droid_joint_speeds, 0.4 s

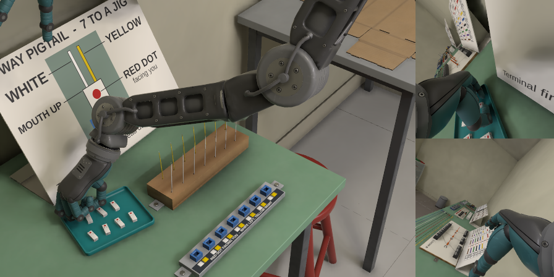R joints 9 7 -26 129 -8 -75 19, 517 -79 405, 41 8 -91, 90 16 41, 96, tips 15 -12 123, 21 106 124, 4 106 125, -13 107 122. L joints 25 0 -67 57 -14 -58 69, 481 -29 2, -2 13 -99, -100 3 2, 8, tips 17 -31 107, 18 -63 108, 6 -43 75, -10 -40 66. Torso joints 543. Base. Camera 830 818 941, -47 -61 -64, -79 62 -1

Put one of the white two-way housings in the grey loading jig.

[0.00, 0.00, 0.00, 0.00, 0.00, 0.00, 0.00, 0.00, 0.000, 0.000, 0.000, 0.000, 0.000, 0.000, 0.000, 0.000, 0.000, 0.000, 0.000, 0.000, 0.03, 0.15, -0.02, 0.14, 0.28, 0.15, -0.43, 0.92, 0.000, 0.000, 0.000, 0.000, 0.000, 0.000, 0.000, 0.000, 0.000, 0.000, 0.000, 0.000, -0.001, 0.000, 0.000, 0.000]
